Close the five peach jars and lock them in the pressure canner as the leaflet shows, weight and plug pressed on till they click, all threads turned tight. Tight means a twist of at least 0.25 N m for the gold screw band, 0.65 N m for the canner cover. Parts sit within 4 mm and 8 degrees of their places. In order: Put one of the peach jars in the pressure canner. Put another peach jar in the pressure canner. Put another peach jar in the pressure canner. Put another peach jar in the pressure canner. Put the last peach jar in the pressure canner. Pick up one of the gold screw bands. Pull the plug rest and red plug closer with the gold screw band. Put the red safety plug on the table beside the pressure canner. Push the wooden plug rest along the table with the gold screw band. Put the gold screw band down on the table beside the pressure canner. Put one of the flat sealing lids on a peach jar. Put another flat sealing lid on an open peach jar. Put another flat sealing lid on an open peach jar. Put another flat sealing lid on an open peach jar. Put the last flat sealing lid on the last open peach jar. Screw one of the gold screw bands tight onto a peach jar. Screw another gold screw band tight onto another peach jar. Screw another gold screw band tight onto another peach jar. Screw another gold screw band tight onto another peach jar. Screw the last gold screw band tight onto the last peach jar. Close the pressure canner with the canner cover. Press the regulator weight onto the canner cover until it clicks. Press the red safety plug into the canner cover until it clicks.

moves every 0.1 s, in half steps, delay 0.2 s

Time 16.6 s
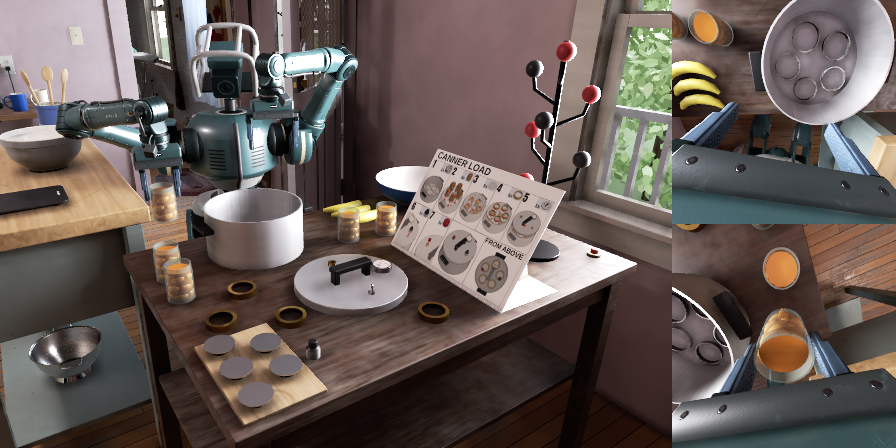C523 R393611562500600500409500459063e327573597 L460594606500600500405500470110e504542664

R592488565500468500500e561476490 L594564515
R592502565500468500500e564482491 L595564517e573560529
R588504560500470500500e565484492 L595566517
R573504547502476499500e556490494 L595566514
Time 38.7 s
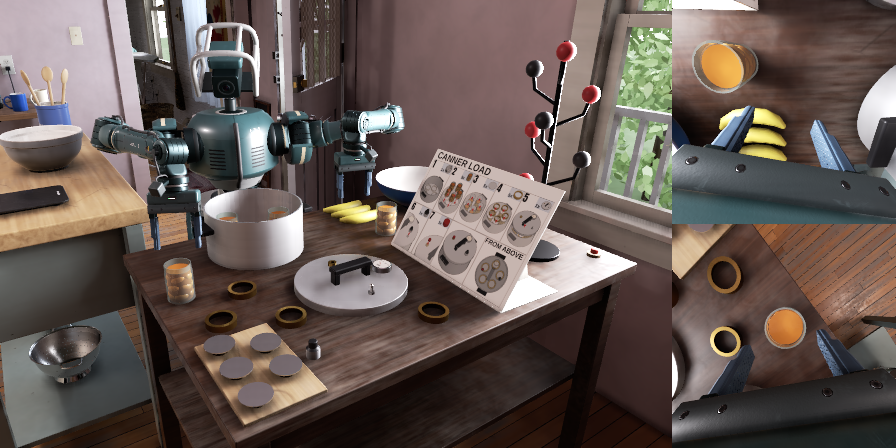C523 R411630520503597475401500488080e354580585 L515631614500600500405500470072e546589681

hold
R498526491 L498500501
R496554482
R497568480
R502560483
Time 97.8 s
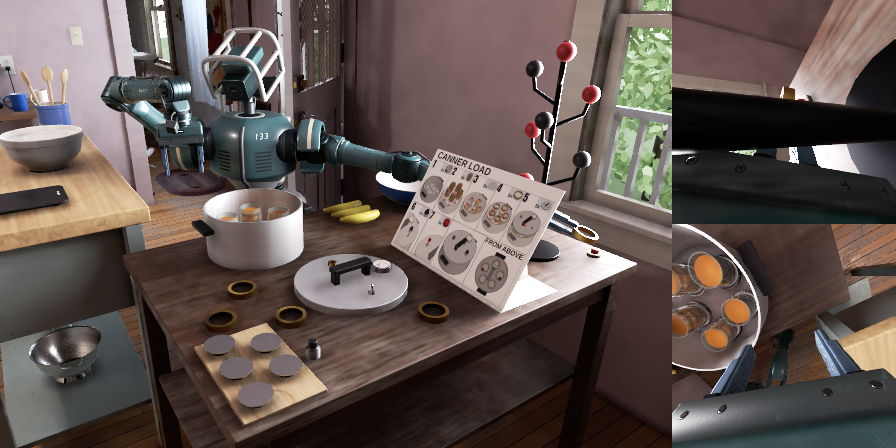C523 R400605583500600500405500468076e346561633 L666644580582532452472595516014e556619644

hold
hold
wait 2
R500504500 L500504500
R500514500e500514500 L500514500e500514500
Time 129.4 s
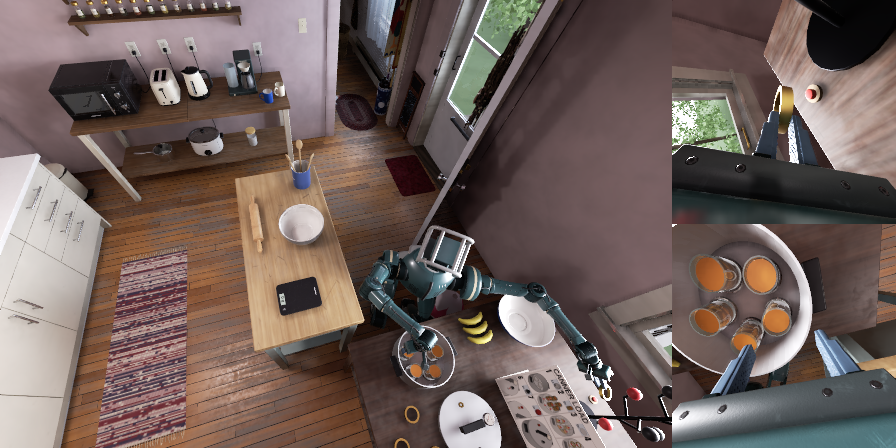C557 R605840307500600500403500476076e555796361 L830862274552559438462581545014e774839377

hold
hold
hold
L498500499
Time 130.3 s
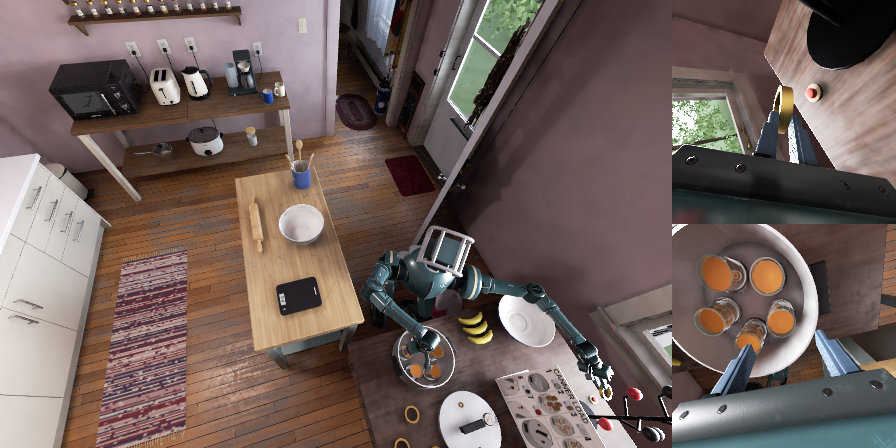C557 R607840306500600500403500474076e556796360 L831862274552559438462581545014e774841377

L462448537548518505500
L461452534547516503500
L461450531545514502500
L455436532544516499500
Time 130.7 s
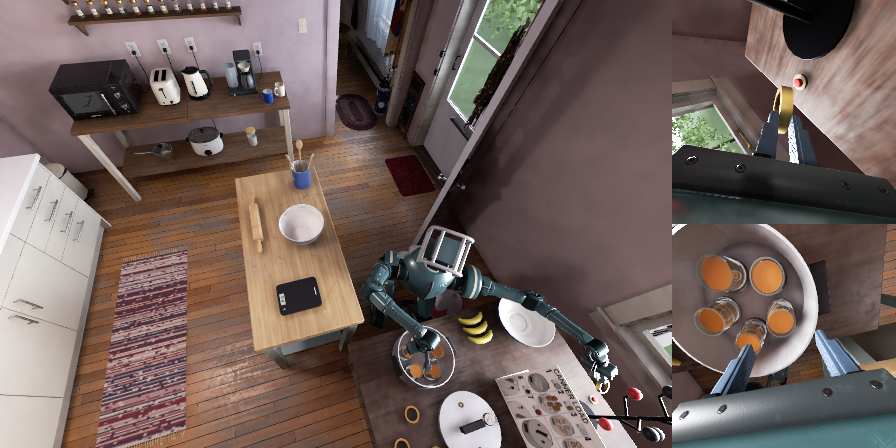C557 R607840306500600500403500474076e556796360 L825854280544575451467565569014e772847369

L445424533547518496500
L445424530542516495500
L459440520529510496500
L473460510517508497500
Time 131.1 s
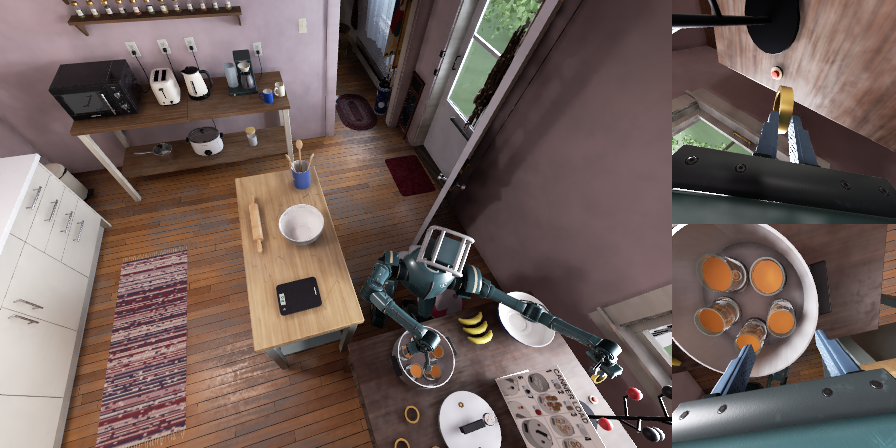C557 R607840306500600500403500474076e556796360 L814840287540587472477539589014e765843352

L478472507511506498500e496472499
L478472504510506497500e500470507
L479472505508506499500e504460515
L478472504510508500500e501458520
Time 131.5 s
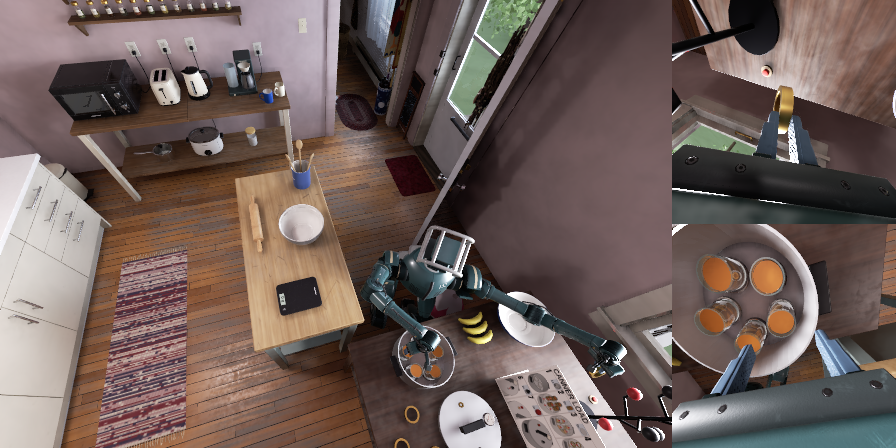C557 R607840306500600500403500474076e556796360 L808832289540590481483527595014e761836347

L475470504510508500500e499450519
L464464502510512500500e495446518
L458458500508514499500e492444519
L458454500507516500500e485444514
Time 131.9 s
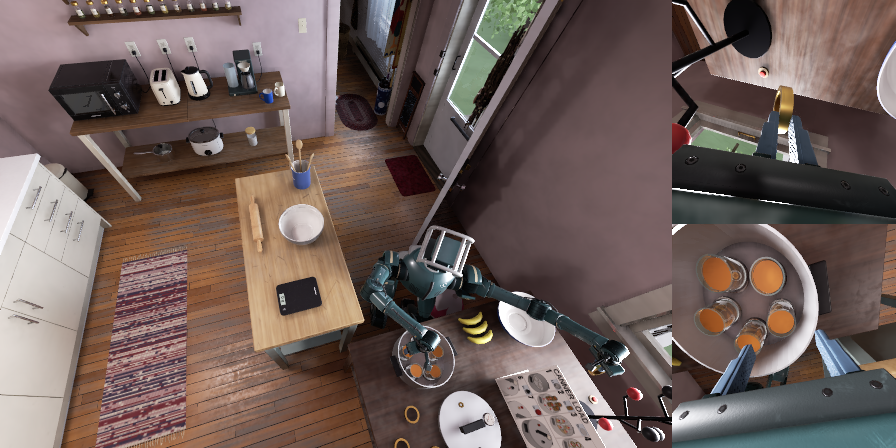C557 R607840306500600500403500474076e556796360 L803825290540590485489521597014e761826351

L445446495506520502500e479442509
L422434489502528504500e473436508
L402430480496538509500e468440507
L391436475491544516500e470454501
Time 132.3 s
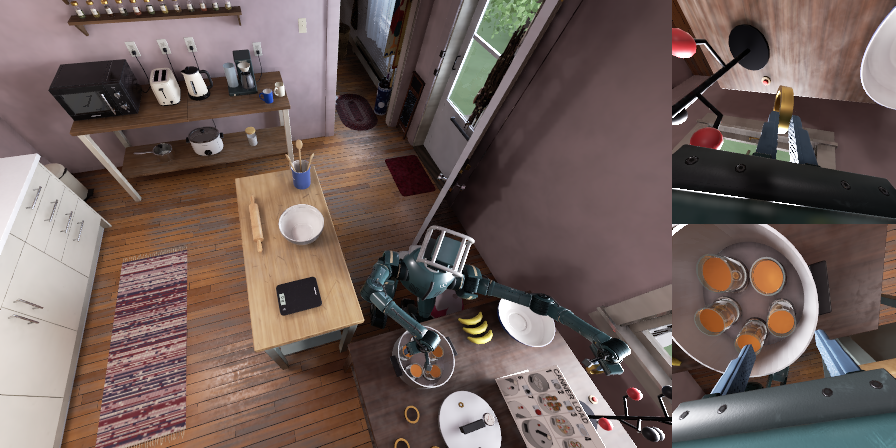C557 R607840306500600500403500474076e556796360 L792814289538591484503516599014e758814354

L383450469487550522500e480470501
L374464467482556529500e493488503
L367484470479560537500
L364502475478562541500
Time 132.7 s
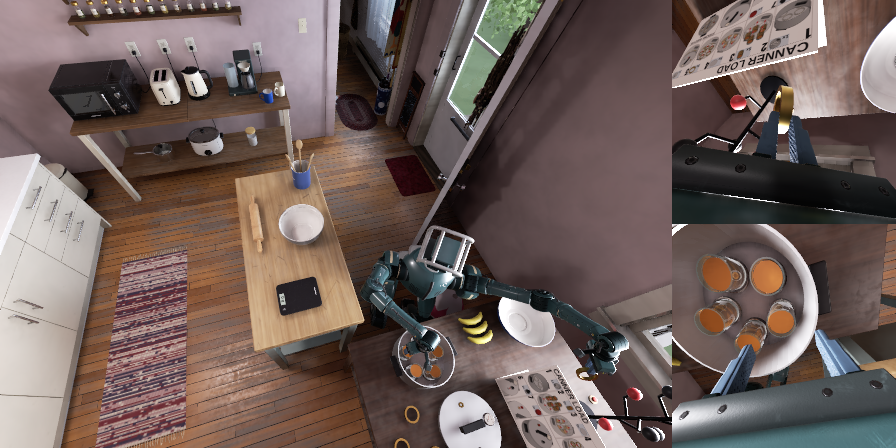C557 R607840306500600500403500474076e556796360 L768802284518593467533526591014e752804355

R517500497496492499508 L365522483483562542500
R548502495488478496500 L369540496486562541500
R582504491480460491500 L379554508491560538500
R608504488473448486500e529502484 L394562516494556533500
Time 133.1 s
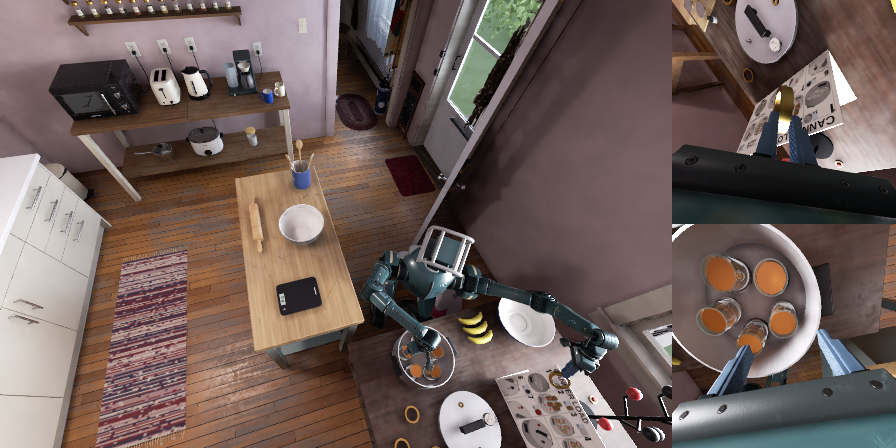C557 R610840306500600498405500470084e556796359 L739803280475586456558550564014e756810355

R624504487471440482500e533506481 L406566522497552525500
R632502490472438478500e534514475 L420566527499548519500
R633502491475438473500e532526469 L433566529500542514500
R633500491477438469500e534534463 L440564529499538509500
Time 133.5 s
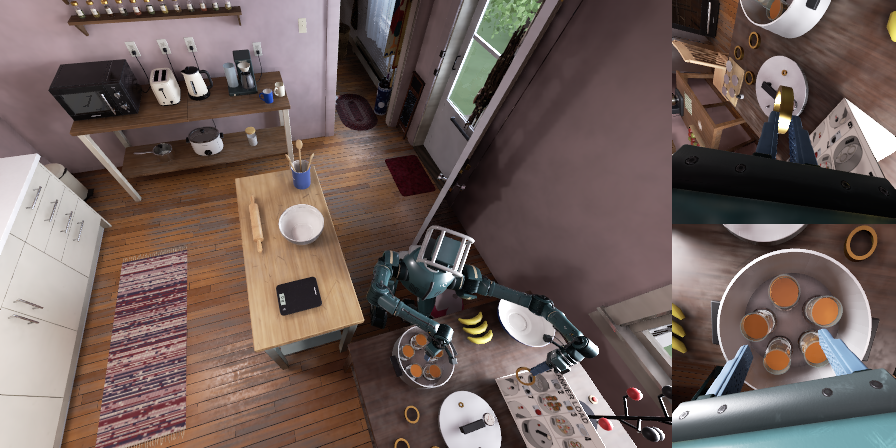C557 R633841304515597481423499436084e562797356 L717816284442576470567565536014e762822355

R634500494479438468500e539544459 L449562528498536506500
R632500497483438466500e545554456 L453558528498534506500
R616500498489446470500 L460554528499530504500
R590500500493458475500 L463552528500528503500
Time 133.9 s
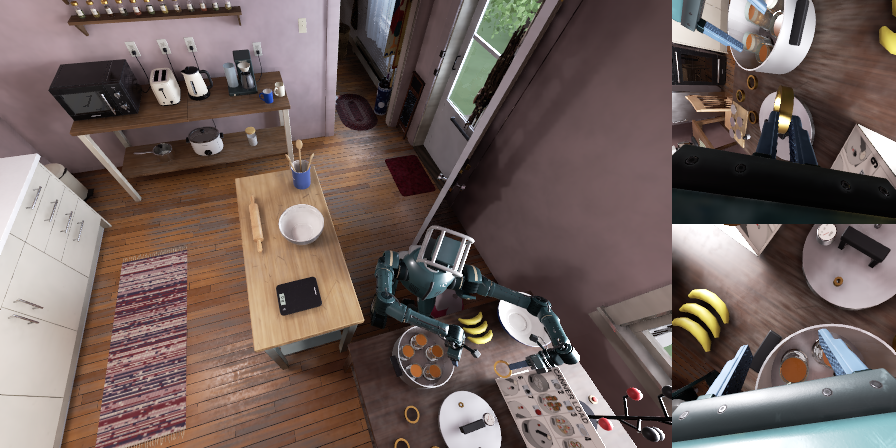C557 R661841302544588480459499409084e570804348 L704829290432572488570569516014e765829356

R557500499495474482500 L466550527499528502500
R523500499 L470548525497526500500e502506501
R506498499500498497500 L473542525497524500500
L474538523497520500500
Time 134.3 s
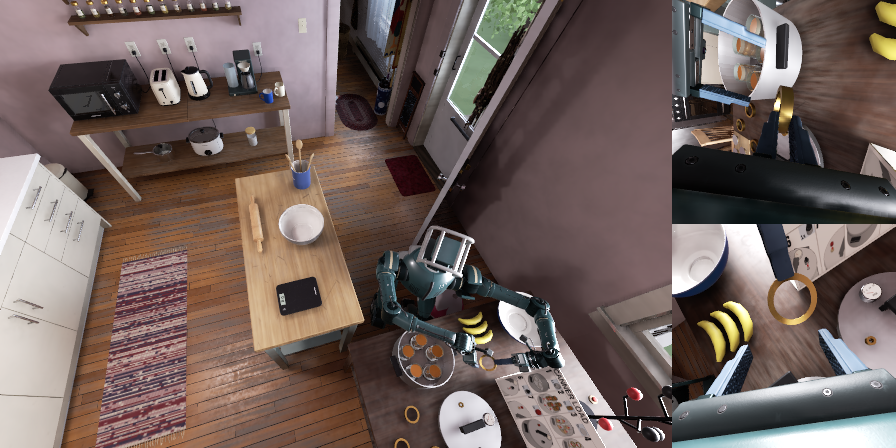C557 R678841302561579490485499401084e579814341 L697840296429571502571571501014e766833356

L481530516497514500500
L493514507
L500504503500502500500
hold
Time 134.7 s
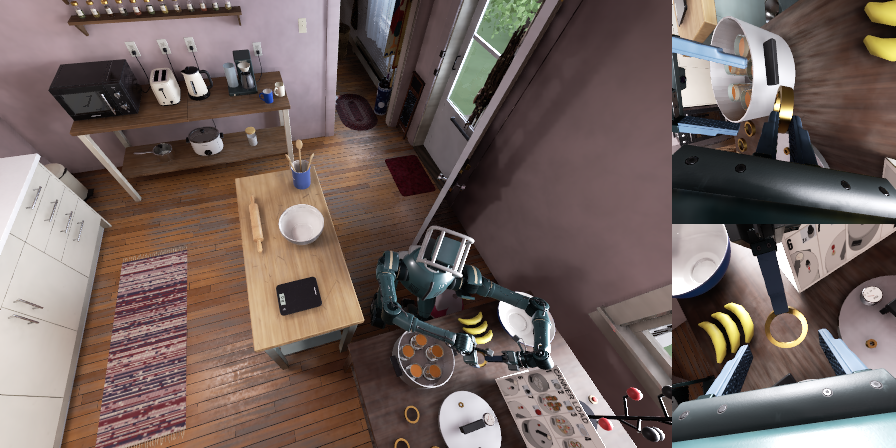C557 R678841302561579490485499401084e580815341 L692847300430571509570571490014e766834356

hold
R514520498
R527540492
R532546493e523516492
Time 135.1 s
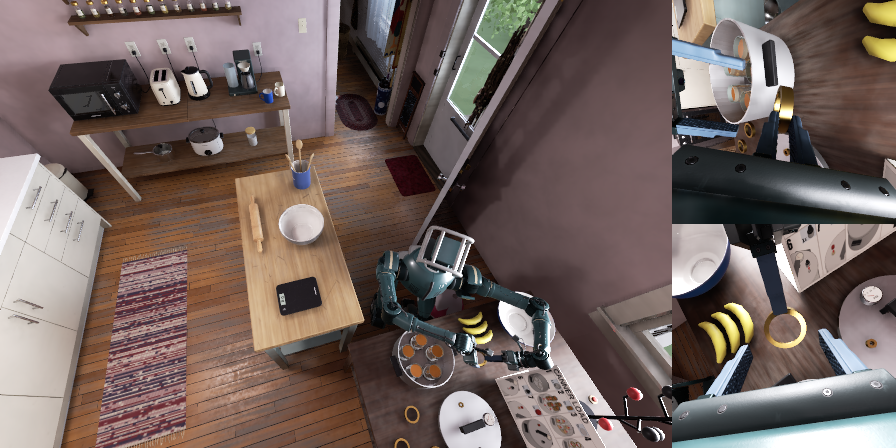C557 R678841302561579490485499401084e580815341 L692847300430571510570571490014e766835356

R526536494e518512495
R520526497e515510496
R515520496e512512496 L500500500
R512514496e511508498
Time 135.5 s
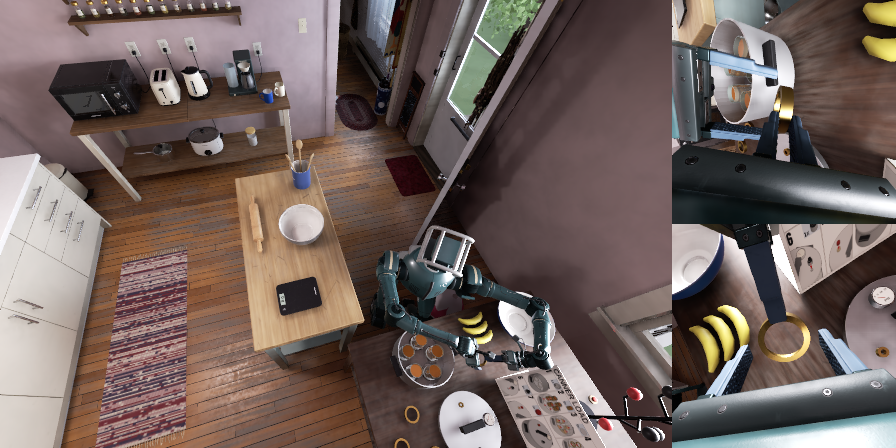C557 R684850300561579490485499401084e584818339 L692847300430571510570571490014e766834356

R511512498501500498500e508506499
R506508499
hold
hold
